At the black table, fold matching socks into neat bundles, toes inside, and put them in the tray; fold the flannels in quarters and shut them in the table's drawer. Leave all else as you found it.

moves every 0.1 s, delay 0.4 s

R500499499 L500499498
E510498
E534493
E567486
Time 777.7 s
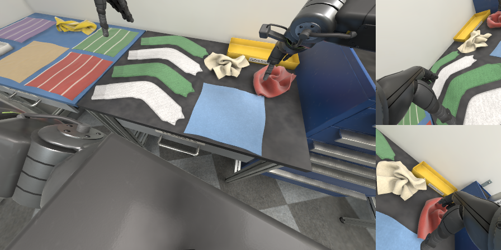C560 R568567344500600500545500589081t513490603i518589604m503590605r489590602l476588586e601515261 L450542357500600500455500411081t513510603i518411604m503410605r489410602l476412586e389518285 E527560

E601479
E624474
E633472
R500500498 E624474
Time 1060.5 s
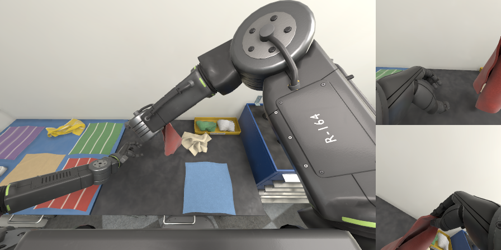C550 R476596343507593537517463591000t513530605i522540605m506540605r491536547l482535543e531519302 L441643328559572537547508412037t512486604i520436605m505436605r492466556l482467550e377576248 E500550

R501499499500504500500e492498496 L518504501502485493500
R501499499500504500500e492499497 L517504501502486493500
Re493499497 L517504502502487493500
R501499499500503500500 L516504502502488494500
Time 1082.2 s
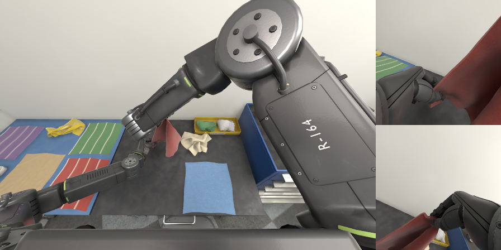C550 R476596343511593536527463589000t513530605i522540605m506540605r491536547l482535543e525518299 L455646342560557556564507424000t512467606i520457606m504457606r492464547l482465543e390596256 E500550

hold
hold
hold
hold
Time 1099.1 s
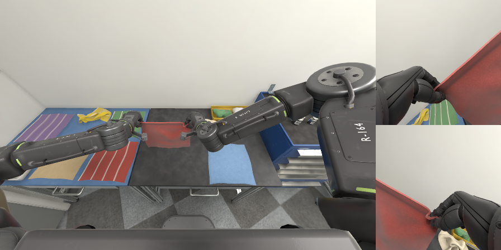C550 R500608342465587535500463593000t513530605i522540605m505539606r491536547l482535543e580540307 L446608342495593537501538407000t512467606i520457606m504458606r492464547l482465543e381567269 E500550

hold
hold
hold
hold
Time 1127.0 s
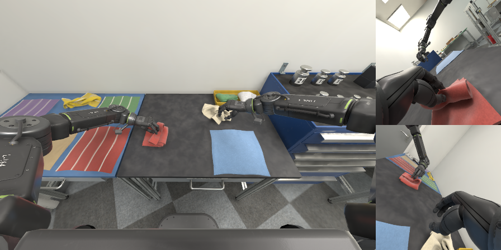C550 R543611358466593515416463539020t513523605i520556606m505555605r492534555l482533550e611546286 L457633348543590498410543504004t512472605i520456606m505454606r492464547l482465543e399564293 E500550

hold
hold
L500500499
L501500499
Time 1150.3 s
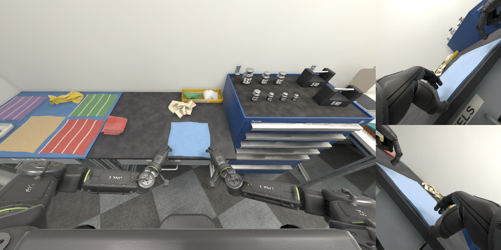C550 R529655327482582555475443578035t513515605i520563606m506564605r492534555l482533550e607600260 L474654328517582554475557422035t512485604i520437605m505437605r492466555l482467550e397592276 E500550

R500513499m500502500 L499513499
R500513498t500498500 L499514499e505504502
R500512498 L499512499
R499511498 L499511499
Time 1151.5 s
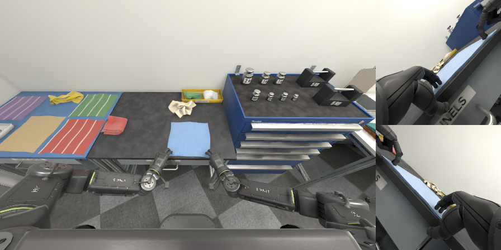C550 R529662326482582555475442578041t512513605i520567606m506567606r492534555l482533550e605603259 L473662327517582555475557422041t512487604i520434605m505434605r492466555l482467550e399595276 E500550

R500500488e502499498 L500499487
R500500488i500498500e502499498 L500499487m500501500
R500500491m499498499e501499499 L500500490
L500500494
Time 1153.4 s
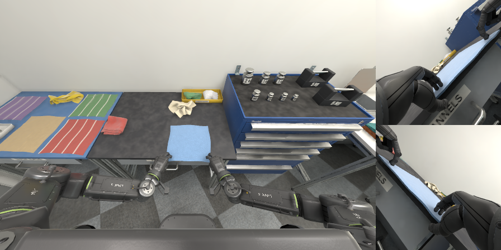C550 R529660322482582555475443578023t513523605i520557605m505559605r492534555l482533550e606603257 L474660322517582554475557422025t513480604i520443605m505442606r492466555l482467550e398595274 E500550

R499496502t500506500i500494500m500494500 L501496501i500505500m500505500
Rt500506500i500494500m500494500 L501497501t500496500i500505500m500505500
R499498501t500506500i500493500m500494500 Lt500496500i500505500m500505500
Rt500506499i500493499m500494499 Lt500496500i500505500m500505500
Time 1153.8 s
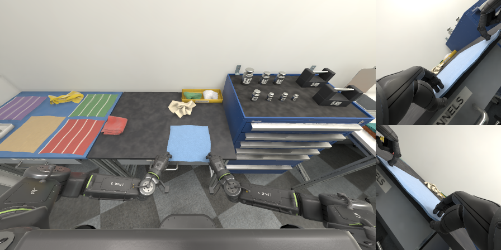C550 R528659322482582555475443578013t513528605i520552606m505554606r492534555l482533550e606603258 L474659323517582554475557422017t513477604i520448605m505447605r492466555l482467550e398595274 E500550

Rt500507499i500492498m500493499 Lt500496500i500506500m500506500
Rt500508499m500493499 Lt500496500i499506499m500506499
R500500499t500504499i499496499m500493499 Lt500495500i499507498m500507499
Rt500505498i498496498m500497498 Lt500494500m499507499
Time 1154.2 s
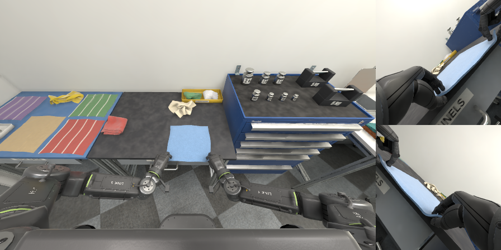C550 R528659323482582555475443578001t513533606i521546607m505547606r492534555l482533550e606603258 L474659324517582554475557422006t513472604i520454606m506454606r492466555l482467550e398595275 E500550

Rt501513496i497492497m499492496l500500499 Lm499502499
Rt501520494i496489496m499490495r500500497l500500498 Lt500490497m499507497
Rt502523492i496488495m499488494 L500500500t501484495i497506498m499510495r500500497l500500498
R500497500l501500498 L500497501t502480493i496509497m498513494
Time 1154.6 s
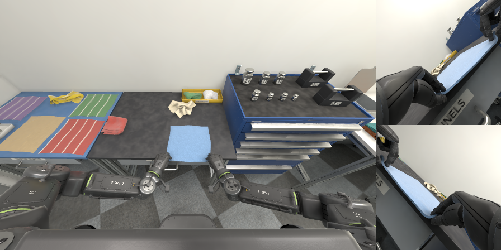C550 R528658323482582555475443578000t513533606i522544606m506545607r492534555l482533550e606603258 L475658324517582555475557422002t513472605i521458605m506456607r492466555l482467550e398595275 E500550

R500493502r500500498l501500498 L500493502499500500500m498512494
R500488503499501500500r500500498 L501489503t502480493r500500498l501500498e498493505
R500485504r500500498l500500498 L501486503498500501500r500500498
R500483504498501499500r500500498l500500498 L501484503498499501500i498509496r500500498l501500498
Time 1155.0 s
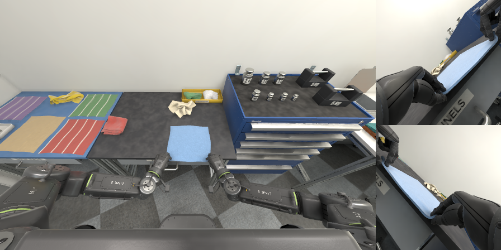C550 R528658323482582555475443578000t513535606i523541605m507545607r492534553l482533548e606603258 L475658324517582555475557422000t513471606i520459605m507457607r492466553l482467549e398595275 E500550

R500483504498501499500r500500498 L501483504r500500498l500500498
R500484504r500501498l500501498 L501484504499499500500r500500498
R499486503r500501498 L501486504499499500500m497511494r499500498l500500498
R500490502l500501498 L500490502r499500498
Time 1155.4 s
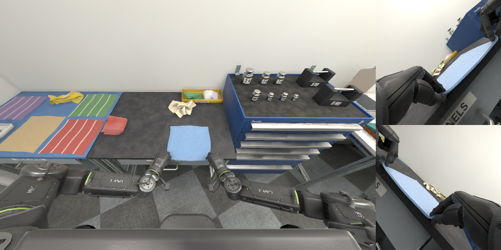C550 R528654324483583554475444579000t513535606i523541605m507545607r492534550l482533546e607601259 L475654325517583553475556421000t512470606i519459605m507457607r492466551l483467547e397592276 E500550

Rr500501499 Lr500499498l500499498
Rl500501499
Lm499511494r500499499
Rr499501499 Lr499499499l500499499
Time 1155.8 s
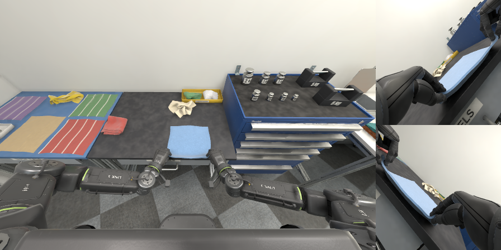C550 R528650325484583553475445580000t513535606i523541605m507545607r492535548l482534544e608599260 L475650326516584552476555420000t512470606i520460605m506458607r492466549l482467545e396590277 E500550

hold
hold
R500495502498501499500 L500495503499500501500r500499500
R500491505497501499500 L501491506497500501500
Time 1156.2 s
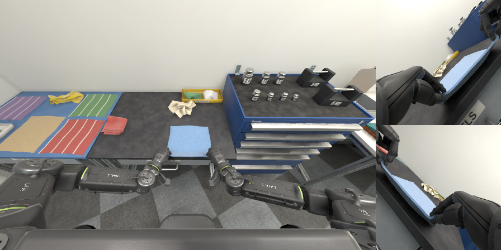C550 R528649326484583553475445580000t513535606i523541605m507545607r492535547l482535543e608599260 L475649326516584552476554420000t512470605i520460605m507458607r492465547l482466543e396590277 E500550

R500486509495501499500 L501486510496499501500
R500484511495501499500 L501484512495499501500
R500483513494501498500e501489516 L501483513495499502500e500485512
R500483515494501498500e500488518 L501483515494499502500
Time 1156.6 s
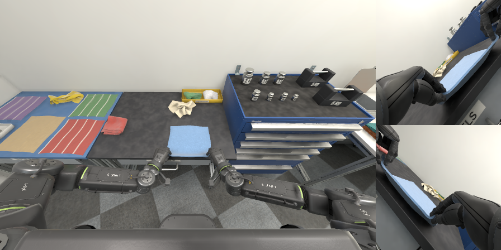C550 R528648326485584551476446581000t513535606i523541605m507545607r491536547l482535543e608599261 L475648327515585551475553419000t512470606i521460605m507458607r491464547l482465543e395589277 E500550

R500482517494501498500e500488519 L501483517494499502500
R501482519494502498500e499488519 L501482520493498502500
R501481521494502498500 L501481522493498502500
R501481524493502498500 L501481524493498502500
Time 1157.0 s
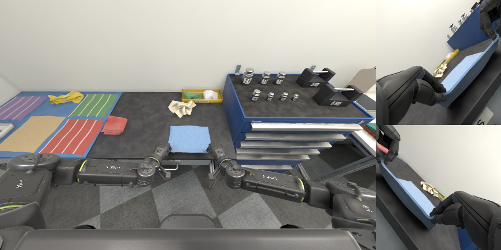C550 R528643331487588545476453585000t513535606i523541605m507545607r491536547l482535543e609596265 L475643332513588545476547415000t512470606i521460605m507458607r491464547l482465543e395585280 E500550

R501484526493502498500 L501484526493498502500
R502487528492502498500 L502487528493498502500
R502493529492502498500 L502492529492498502500
R501496530491502498500 L501497530492498502500e514485519
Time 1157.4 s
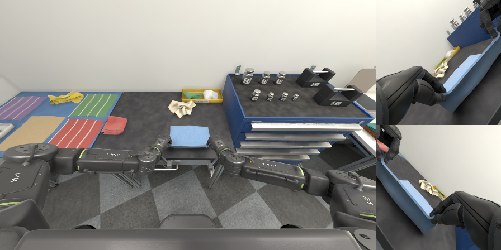C550 R528638337489591540476459588000t513535606i523541605m507545607r491536547l482535543e608592271 L475638338510591539476541412000t512470606i520460605m507458607r491464547l482465543e396580285 E500550

R501501531491502498500 L501501531491498502500e516487519
R501503532491502498500 L501503532491498503500e518488519
R502505531491502498500 L501505532491498503500e519490518
R501506530491502498500 L502506531491498502500
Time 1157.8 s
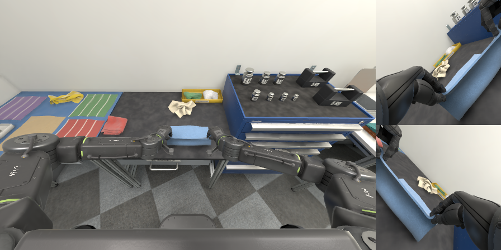C550 R529635346492595532478468592000t513535606i523541605m507545607r491536547l482535543e605589278 L476635347508595531478532408000t512471606i520460605m507458607r491464547l482465543e399575290 E500550

R501508527492502498500 L501508528491498502500
R501510525492502498500 L501509525492498502500
R501512522492501498500 L501511522492498502500
R501514520492501498500 L501514520493499502500
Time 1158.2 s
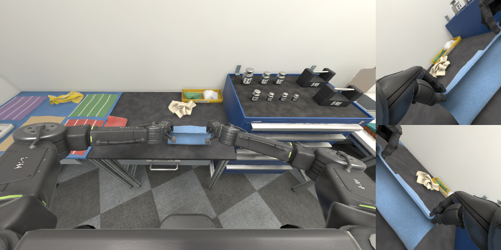C550 R529638357495598520479479596000t513535606i523541605m507545607r491536547l482535543e600587285 L476638359504598520479520404000t512471606i520460605m507458607r491464547l482465543e405572296 E500550

R501515518493501498500 L501516518493499501500
R501517516494502499500e482499514 L500517517493499501500
R501517514494502499500 L500517515494498501500
R501517512494502499500 L500517513494498501500
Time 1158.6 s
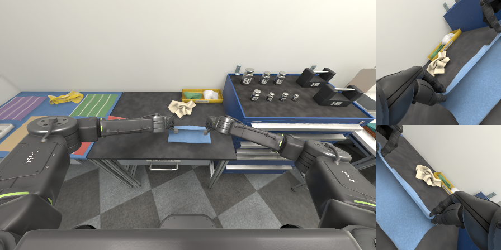C550 R530642365498599511480489597000t513535606i523541605m507545607r491536547l482535543e595586290 L477642366502599511480511403000t512471606i520460605m507458607r491464547l482465543e412571300 E500550

R501517510495501499500 L501517510495499502500e522504508
R500514508496501499500 L500516508496499501500e520503507
R500510505 L500511505497499501500e515502505
L500505502
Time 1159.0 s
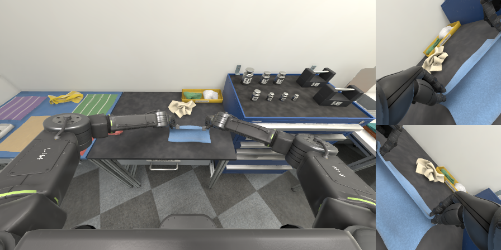C550 R530648369499600503482497598000t513535606i523541605m507545607r491536547l482535543e589585294 L477648371501600503482503402000t512471606i520460605m507458607r491464547l482465543e418572303 E500550

hold
R500499499
hold
hold
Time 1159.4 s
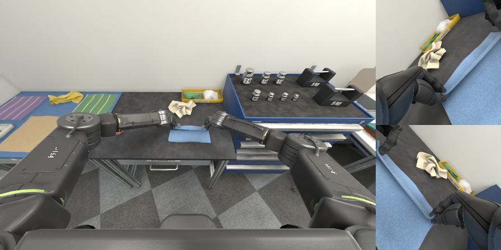C550 R530652371500600500483499598000t513535606i523541605m507545607r491536547l482535543e586586296 L477651373500600500483500401000t512471606i520460605m507458607r491464547l482465543e423573304 E500550

R500501501497500499500 L500501501497500501500
R500502503494500499500 L499502502494500501500
R499503505491500498500 L499503505491500502500
R499504506489500498500 L499504506490500502500
R499504506489500498500 L500504506490500502500
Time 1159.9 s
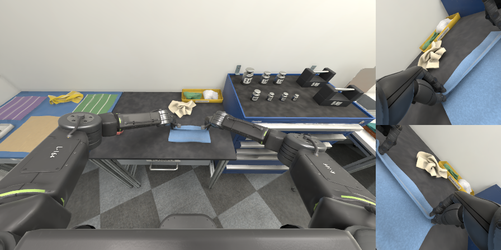C550 R530652371500600500483500599000t513535606i523541605m507545607r491536547l482535543e585586296 L477652373500600499483499401000t512471606i520460605m507458607r491464547l482465543e423573305 E500550

R500503505490500498500 L500503505491500502500
R500502503
L500500500497500501500
L499499499
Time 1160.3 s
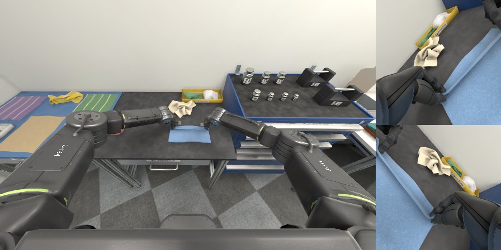C550 R530653373502599489483511598000t513535606i523541605m507545607r491536547l482535543e580585299 L477653375498599488483488402000t512471606i520460605m507458607r491464547l482465543e428573306 E500550

hold
hold
hold
Rt501519494i495493497m498490495r500500501 Lt502482493i498506497m497508495l500500501
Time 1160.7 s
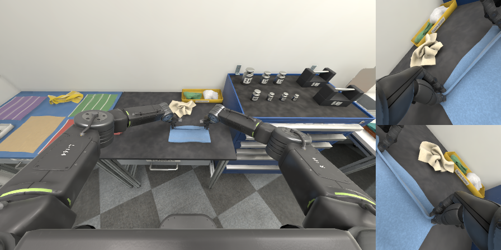C550 R530654374503599483483517597000t513535606i523541605m507545607r491536547l482535543e577584301 L477654376497598483483483403000t512471606i520460605m507458607r491464547l482465543e432573307 E500550

Rt500506497i497500499m498498497l500500501 Lt501492496i499497500m499499497r500500501l501501503
Rt500492499i499511501m499508498r501498504l500499504 Lt501503499i500487501m499489499r500501504l501502506
Rt500487499i499512500m499511498r501498507l501498504 Lt501507499i500485501m500486499r500502505l500501504
Rt500485498i499514499m499510498l500499503 Lt501510500i500485500m499487500
Rt500491499i498508499m499506500 Lt500507500i499492500m500493500l500500501
Ri499503500m500502500l500500501 Lt500503500i499497500m500498500r500500502l500500501
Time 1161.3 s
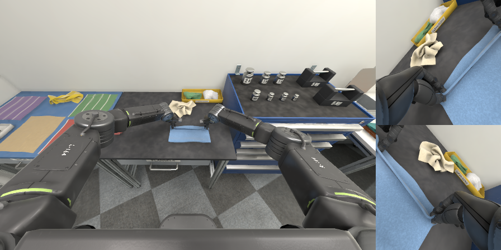C550 R530654374503599484483517597000t513535605i522545606m506548606r491535548l481535544e577584301 L477654376497598483483483403002t512470604i520456605m506455605r491464549l482466545e432573307 E500550

Rr500500501l501499503
Rt500500501m500499500 Li500501500r500500502l500500501
Lt500499500r500500502
hold
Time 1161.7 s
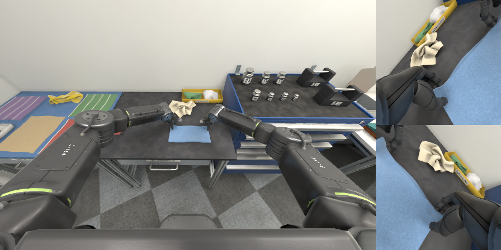C550 R530654374503599484483517597023t513522604i520557605m505557605r492534554l481534547e577584301 L477654376496598483483483403023t513479604i520443605m505443605r491466552l482467548e432573307 E500550

R500498498t500501500 L500498498l501500501
R500497499 L500497499
R500496500 L500496500
R500494501 L500495501
R500493502 L500493502
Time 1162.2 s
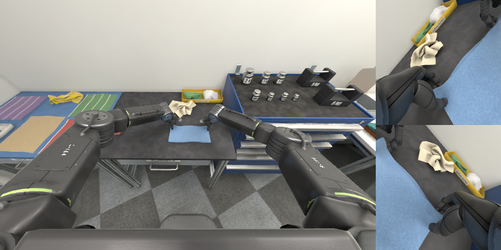C550 R530654374503599484483517597023t513521605i520557605m505557605r492534555l482533550e577584301 L477654376496598483483483403022t513478604i520443605m505443605r492466555l482467549e431573307 E500550

R500490502 L499490502
R500489502 L499488502
R499487500501497501500 L498486500501503499500
R498486498503491501500 L497485498504508498500
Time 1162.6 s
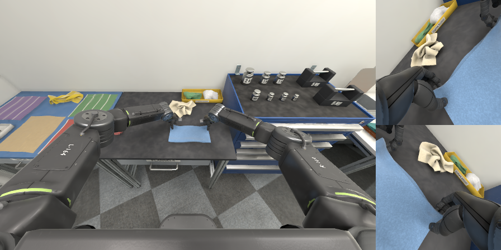C550 R530652374503599484483517597022t513522605i520557605m505557605r492534555l482533550e577584301 L477652376496598483483483403022t513478604i520443605m505443605r492466555l482467550e432573307 E500550

R495483496506486502500 L494482496507512498500
R492481493507483502500 L491480494509514497500e472487495
R489478491508482503500 L488476492510515497500
R487477489508481503500 L486474490510515496500
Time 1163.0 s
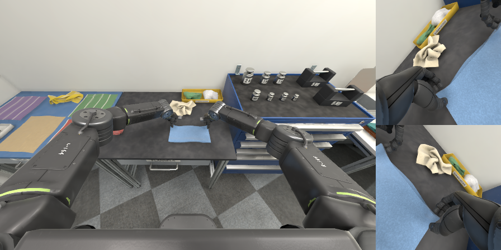C550 R530649375503599485480516597022t513522605i520557605m505557605r492534555l482533550e578582301 L476648377497599484481484403022t513478604i520443605m505443605r492466555l482467550e429571307 E500550

R489479490506485503500e513492497 L487476491508513497500
R493486493504490502500 L491485493
L496493496502504499500
hold
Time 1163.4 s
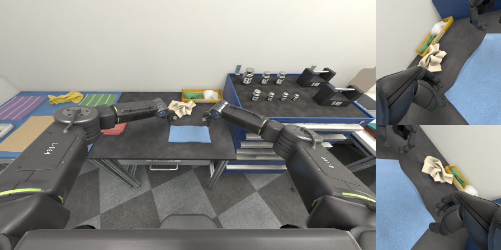C550 R527643374503600492464508593022t513522605i520557605m505557605r492534555l482533550e584581299 L474643376498600494467494406022t513478604i520443605m505443605r492466555l482467550e419566305 E500550

R500500499
hold
hold
hold
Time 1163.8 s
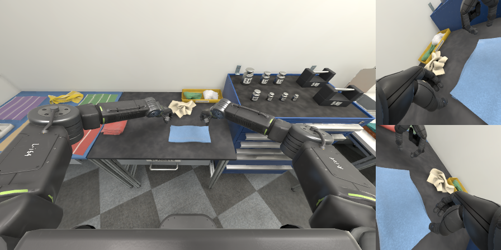C550 R525639372502600498453503588022t513522605i520557605m505557605r492534555l482533550e586579299 L471638375500600500458500409022t513478604i520443605m505443605r492466555l482467550e414564303 E500550

R500499498
R500499498
hold
hold
R498499498500497500500t500497500i500502500m500503500 L499498497501502499500
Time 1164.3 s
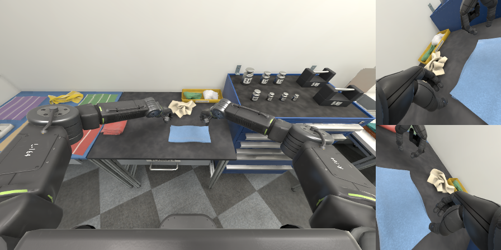C550 R525639372501600497453503588022t513522605i520557605m505557605r492534555l482533550e586579299 L471638374500600500458500409022t513478604i520443605m505443605r492466555l482467550e414564303 E500550

R496499497500494500500t500492500i500508500m500508500 L497498496501504499500
R494500496500491500500t500487500i500513500m500513500 L495497494502506498500
R493500496501489500500t500483500i500517500m500517500 L494498493502507498500
R492501495501487501500t500482500i500518500m500518500 L494497492503508497500
R492501495501486501500t500485500i500514500m500514500 L494498492503508497500
R492502495501485501500 L494497491503509497500
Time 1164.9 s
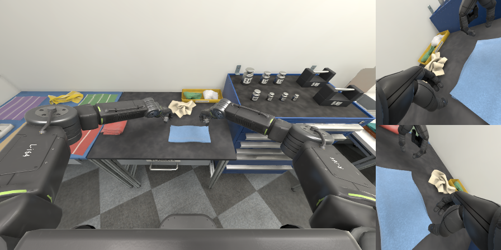C550 R524639371502600497447503585041t513513605i520566606m505566605r492534555l482533550e586579299 L470637374501600501454502411022t513478604i520443605m505443605r492466555l482467550e412564302 E500550

R492502495501485501500 L493497491503510497500
R491503495501484501500 L492497490503510497500
R491503495501483501500 L492497490503511496500
R492504495501482501500 L492497490503511496500
